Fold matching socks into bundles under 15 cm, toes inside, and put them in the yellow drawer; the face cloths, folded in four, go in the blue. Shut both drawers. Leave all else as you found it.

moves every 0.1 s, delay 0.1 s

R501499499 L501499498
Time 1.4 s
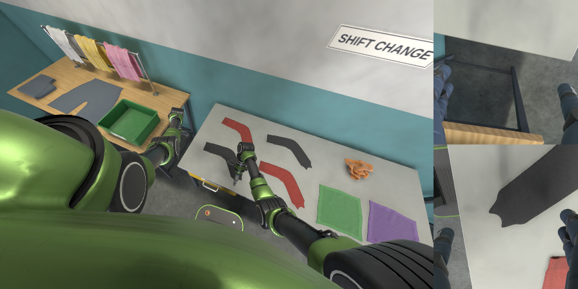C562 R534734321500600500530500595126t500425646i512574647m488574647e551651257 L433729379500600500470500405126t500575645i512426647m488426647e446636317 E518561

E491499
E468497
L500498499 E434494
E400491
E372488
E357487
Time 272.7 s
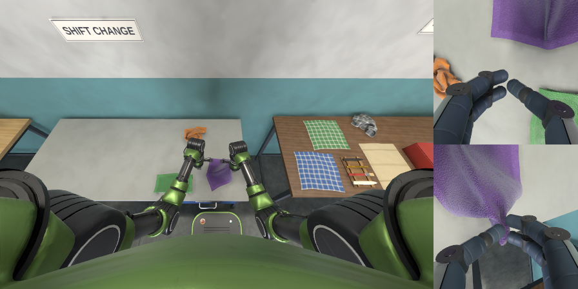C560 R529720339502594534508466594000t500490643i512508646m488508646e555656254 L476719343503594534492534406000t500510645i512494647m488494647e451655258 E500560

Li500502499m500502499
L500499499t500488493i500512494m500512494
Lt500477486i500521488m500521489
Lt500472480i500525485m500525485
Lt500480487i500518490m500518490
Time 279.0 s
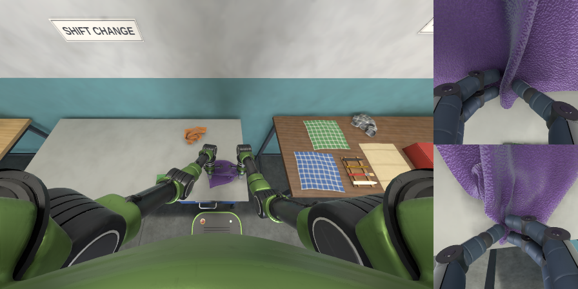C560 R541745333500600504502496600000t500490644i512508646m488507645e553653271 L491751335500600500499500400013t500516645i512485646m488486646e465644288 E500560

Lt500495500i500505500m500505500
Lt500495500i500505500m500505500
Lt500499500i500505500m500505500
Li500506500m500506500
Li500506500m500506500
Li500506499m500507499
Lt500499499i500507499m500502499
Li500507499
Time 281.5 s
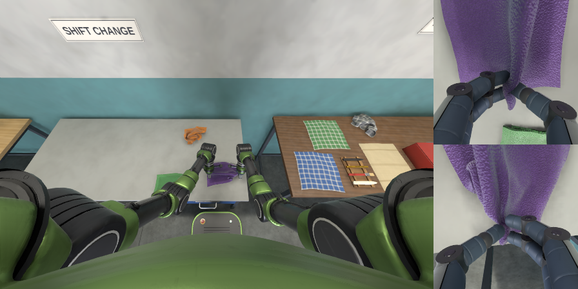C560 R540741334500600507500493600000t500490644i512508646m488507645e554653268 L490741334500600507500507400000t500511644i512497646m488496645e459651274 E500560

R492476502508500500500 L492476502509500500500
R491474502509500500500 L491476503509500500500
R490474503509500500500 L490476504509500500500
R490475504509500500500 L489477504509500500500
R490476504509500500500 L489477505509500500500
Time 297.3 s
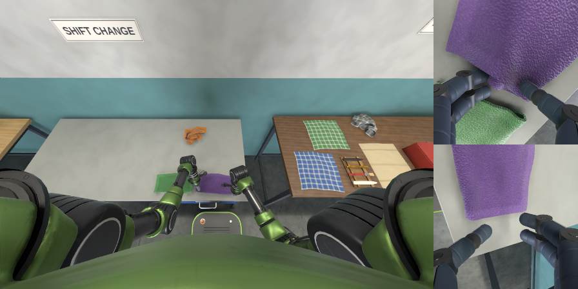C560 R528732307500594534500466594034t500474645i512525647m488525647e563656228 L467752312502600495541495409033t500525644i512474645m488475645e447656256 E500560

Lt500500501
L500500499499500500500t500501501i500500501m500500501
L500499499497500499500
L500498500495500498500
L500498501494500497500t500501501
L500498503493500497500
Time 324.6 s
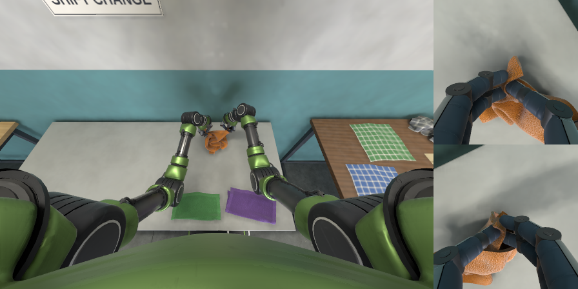C560 R520690389499599515596505472000t500485644i512501646m488501645e551644291 L483690383500599513576491564000t500508644i512495647m488495646e454648280 E500560

R504469488508515503500 L495469492508501501500
R504469488508515502500 L496469492508501501500
R504470488507515502500 L496469492507502501500
R503469488507515503500t500530483 L497469492507502500500
R503469488508514503500 L497469492508502500500m500525486
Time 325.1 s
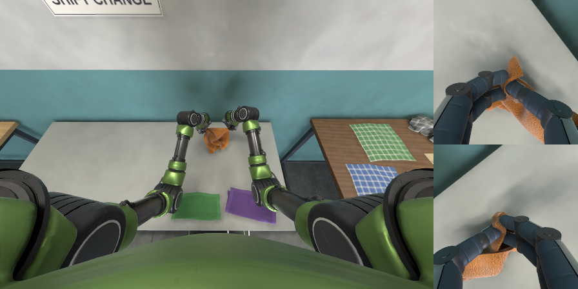C560 R522679385499597525588512455000t500486644i512501646m488501645e552649281 L482679380500597523577485562000t500508644i512495647m488495646e453651275 E500560

R503469488508513504500 L497470492508501500500
R503469488508513505500 L496469492508501500500
R503469488508513505500 L497469492507501501500
R503470488508512505500 L497469492507501501500
R502469487508512505500 L497470492507501501500
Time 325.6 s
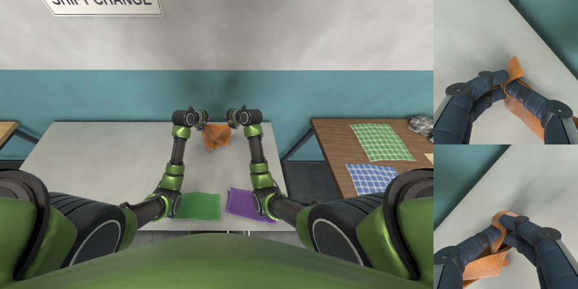C560 R523667381499594535578522442000t500486644i512501646m488501645e552652274 L480667378500594533578479559000t500508644i512495647m488495646e452652271 E500560

R502469487508512506500 L497469491507501500500
R502469487508512506500 L497469491508501500500
R502470488508512506500 L498469491508501500500
R502470488508512505500 L498470492508501501500
R502471488508512505500 L498471492507501501500
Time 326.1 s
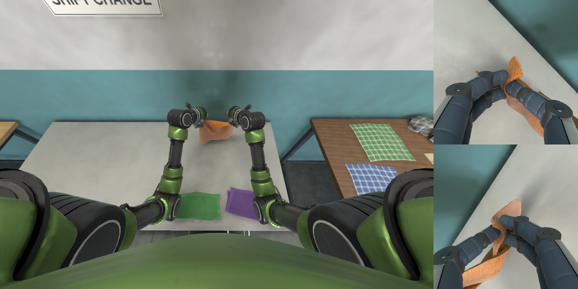C560 R524655377498589545566534433000t500486644i512500646m488501645e553653267 L479655375500591542579474555000t500508644i512495647m488495646e452653269 E500560

R502472488507511505500 L498473492506501501500
R501476490506510504500 L498476493505501500500
R501480492505508504500 L499481494505500500500
R500487494 L499487496
L500493497502500500500
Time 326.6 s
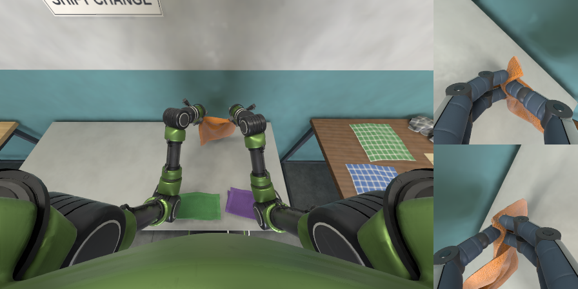C560 R524646374500585552554544428000t500486644i512500646m488501645e553654263 L479646373500587549580470552000t500508644i512495646m488495646e452653268 E500560

R500497498501501500500
hold
L500499499
hold
hold
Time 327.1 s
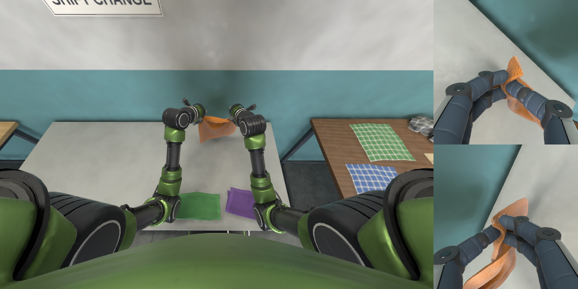C560 R524645374500585553553545428000t500486644i512500646m488501645e553654263 L479645373500587550580470552000t500508644i512495646m488495646e452653267 E500560

hold
hold
hold
hold
hold
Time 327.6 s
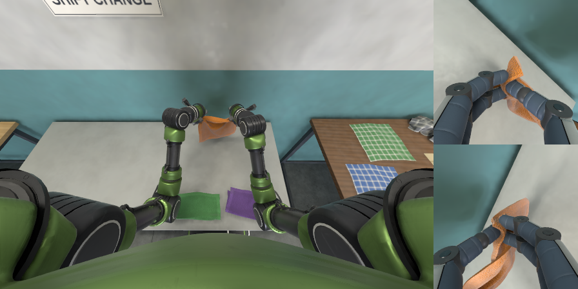C560 R524645374500585553553545428000t500486644i512500646m488501645e553654263 L479645373500587550580470552000t500508644i512495646m488495646e452653268 E500560

hold
hold
hold
hold
hold
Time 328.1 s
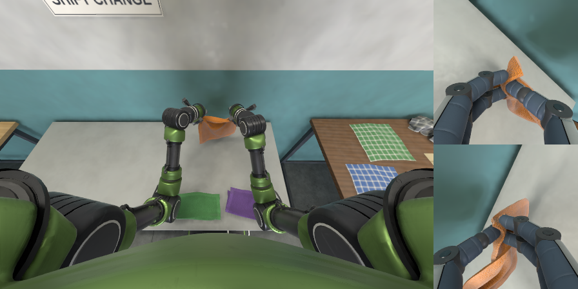C560 R524645374500585553553545428000t500486644i512500646m488501645e553654263 L479645373500587550580470552000t500508644i512495646m488495646e452653268 E500560

hold
hold
hold
hold
hold
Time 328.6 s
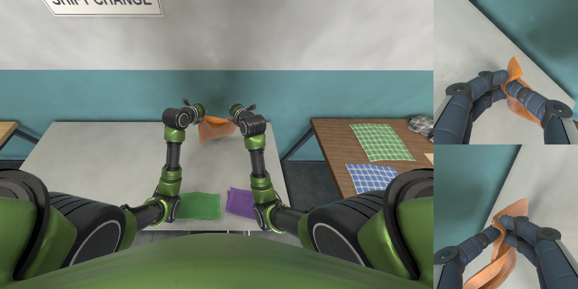C560 R524645374500585553553545428000t500486644i512500646m488501645e553654263 L479645373500587550580470552000t500508644i512495646m488495646e452653268 E500560

hold
hold
hold
hold
hold
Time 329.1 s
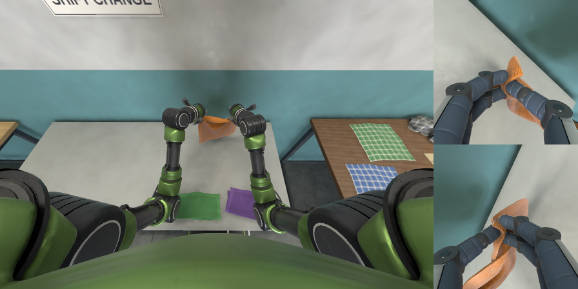C560 R524645374500585553553545428000t500486644i512500646m488501645e553654263 L479645373500587550580470552000t500508644i512495646m488495646e452653268 E500560

hold
hold
hold
hold
hold
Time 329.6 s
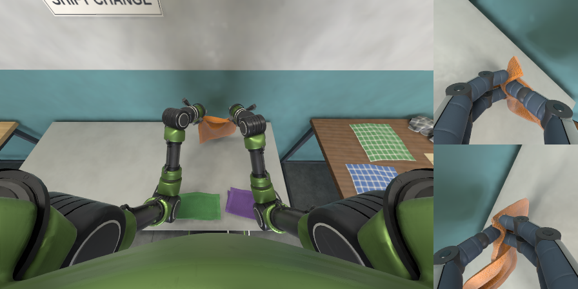C560 R524645374500585553553545428000t500486644i512500646m488501645e553654263 L479645373500587550580470552000t500508644i512495646m488495646e452653268 E500560

R503499499500502501500 L498499499
R505499499499503502500 L496499499499500500500
R506499499499504503500 L494499499498500500500
R507499499498505503500 L493499499
R507499499498505503500 L493499500498500500500
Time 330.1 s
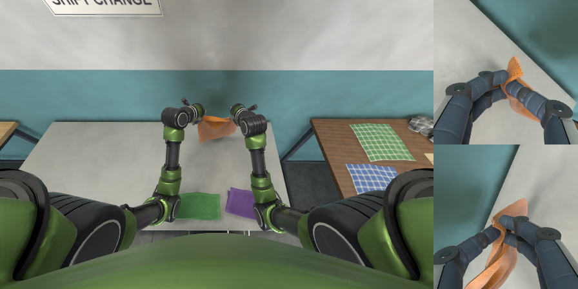C560 R526645374500585552550545426000t500486644i512500646m488501645e553654263 L478645373500587549580471552000t500508644i512495646m488495646e452653268 E500560

R507499499498505503500 L493499499498500500500
L495499499
hold
hold
hold
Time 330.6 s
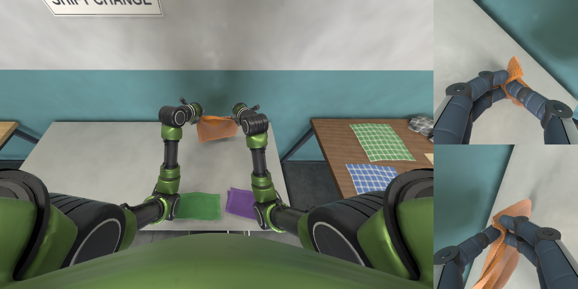C560 R528645374500586550545545423000t500486644i512500646m488501645e553654263 L476645373500588547580471553000t500508644i512495646m488495646e451653269 E500560

hold
hold
hold
hold
hold
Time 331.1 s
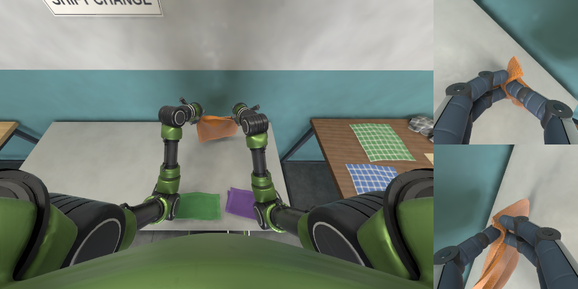C560 R528645374500586550545545423000t500486644i512500646m488501645e553654263 L476645373500588547580471553000t500508644i512495646m488495646e451653269 E500560

hold
hold
hold
R501504496499500500500 L499504496
R501509493 L498510493
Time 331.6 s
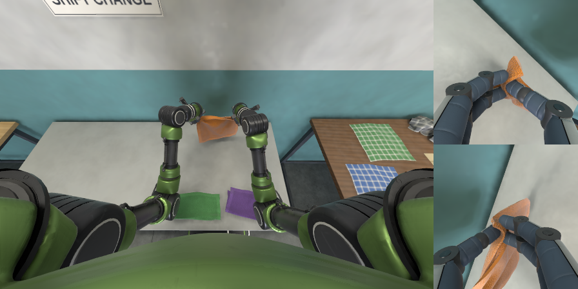C560 R528645374500586550545545423000t500486644i512500646m488501645e553654263 L476645373500588547580471553000t500508644i512495646m488495646e451653269 E500560

R501516488498499499500 L498516488
R501519484497499499500 L498519484
R501519480497498499500 L498519481
R502517478498498499500 L499518478
R502515476499498499500 L499515476499500501500
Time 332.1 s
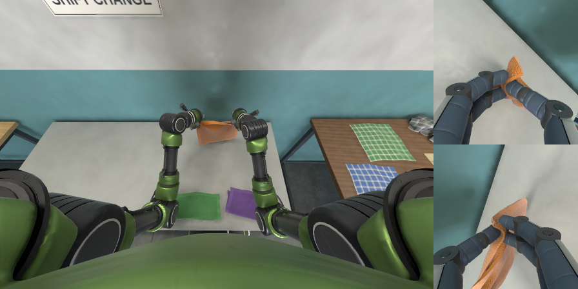C560 R528651369500588548547542422000t500486644i512500646m488501645e555655259 L476651368500588547580471553000t500508644i512495646m488495646e450654263 E500560

R501513473499498498500 L499513474
R501511471 L499511472
R501510470499498498500 L499511470499500500500
R501510469499498499500 L499510469
R501510469499498499500 L499510469
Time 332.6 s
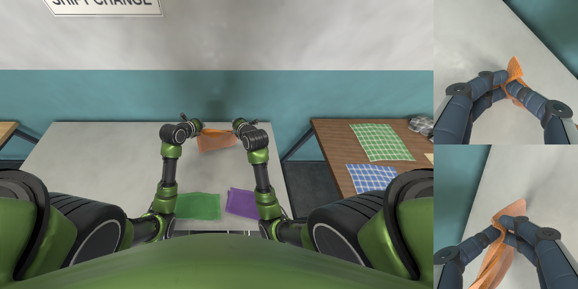C560 R528656359500589546549540423000t500486644i512500646m488501645e557656249 L476656359500589546580472553000t500508644i512495646m488495646e449656252 E500560

R501511470498498499500 L499510470499500500500
R501512471498498499500 L499512471498500500500
R501512472498498499500 L499513472497500500500
R501513472497498499500 L499514472
R501514472497498498500 L499514472497499501500
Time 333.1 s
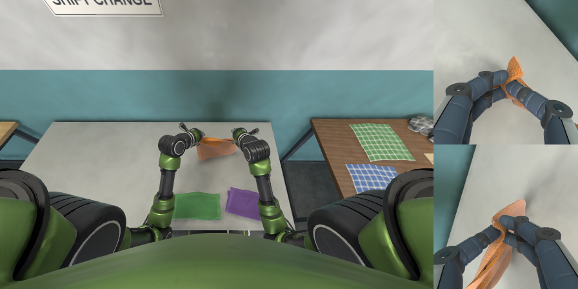C560 R528660349500590544552538424000t500486644i512500646m488501645e561655238 L476660348501590544580473553000t500508644i512495646m488495646e446656241 E500560

R501515472497497498500 L499514472497499501500
R500515473497497498500 L499515473496500501500
R501516473496497499500 L499515473
R501515473496498499500 L499516474497500500500
R501516474496498499500 L499516474497500500500
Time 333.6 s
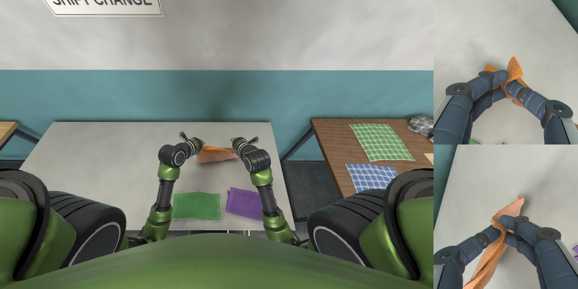C560 R528666339500591541555534424000t500486644i512500646m488501645e564654228 L476666338500591541580476555000t500508644i512495646m488495646e444655231 E500560

R501516474497498499500 L499516474496500500500
R501517474496497499500 L499516474496500500500
R501517474495497499500 L499517474495500500500
R501517475495497499500 L499517475495500500500
R501517475495497499500 L499518475494500501500
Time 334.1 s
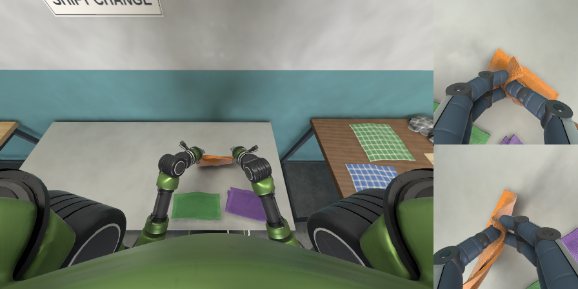C560 R528672329500593536558529424000t500486644i512500646m488501645e568651220 L476672329500593536580478556000t500508644i512495646m488495646e441652221 E500560

R501518476495497499500 L499518476494500501500
R501519475494496499500 L499519476494500501500
R500519476494496498500 L499519476494500500500
R500519476494496498500 L499519476494500500500
R500519476494497499500 L499519476495500500500
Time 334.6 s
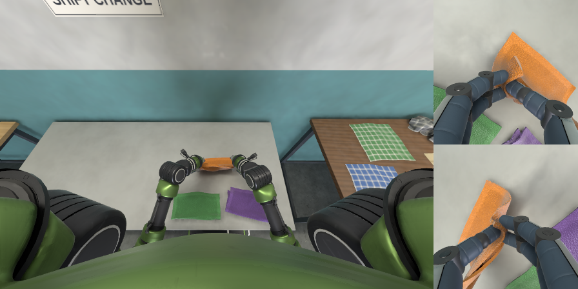C560 R528679320500596529562523425000t500486644i512500646m488501645e571649214 L476679320500596529580483557000t500508644i512495646m488495646e438650214 E500560

R501519477494497499500 L499519477495500500500
R501518479495497499500 L499518479495500501500
R501516482495497499500 L499516482495500501500
R501513485 L499513486
R501509490 L499509491
